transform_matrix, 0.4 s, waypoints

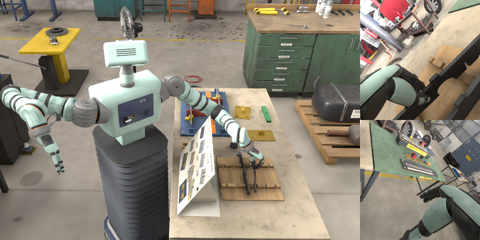R 259 -429 355, 0 0 -100, 100 0 0, 81, tips 13 -10 103, 18 89 104, 3 90 105. L 502 416 65, 0 0 -100, -71 -70 0, 0, tips 13 -31 105, 18 -43 104, 3 -43 103. Base. Camera 1233 -571 1151, -67 48 -57, 58 81 0
right matrix: 0.000 1.000 -0.002 0.259 1.000 0.000 0.001 -0.429 0.001 -0.002 -1.000 0.355; gripper: 0.081; thumb: 0.013 -0.010 0.103; index: 0.018 0.089 0.104; middle: 0.003 0.090 0.105
left matrix: 0.704 -0.710 -0.001 0.502 -0.710 -0.704 0.001 0.416 -0.001 0.000 -1.000 0.065; gripper: 0.000; thumb: 0.013 -0.031 0.105; index: 0.018 -0.043 0.104; middle: 0.003 -0.043 0.103
base: 0.000 0.000 0.000

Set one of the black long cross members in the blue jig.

right matrix: 0.000 1.000 0.000 0.258 1.000 0.000 0.000 -0.429 0.000 0.000 -1.000 0.355
left matrix: 0.710 -0.705 -0.001 0.498 -0.705 -0.710 0.000 0.418 -0.001 0.001 -1.000 0.128; thumb: 0.016 -0.060 0.091; index: 0.016 -0.028 0.096; middle: 0.004 -0.034 0.097
